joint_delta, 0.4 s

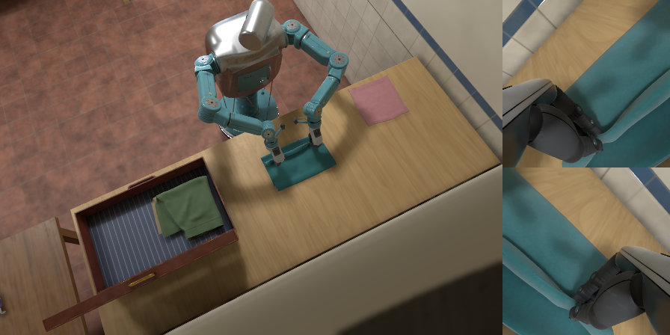R joints 126 21 -120 87 -100 56 -109, 644 -102 46, -12 0 -99, 99 0 -12, 0, tips 15 35 125, 21 50 125, 3 49 126. L joints 107 26 -92 86 64 -74 65, 645 102 45, -11 0 -99, -99 0 11, 0, tips 14 -35 125, 22 -50 126, 4 -48 126. Torso joints 159. Base. Camera 1153 -423 1602, -32 11 -94, 43 90 -4

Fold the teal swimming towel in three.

R494499503490512501487500t505538482i497476488m502486492 L497498502493509499493500t506464483i496524488m501512493
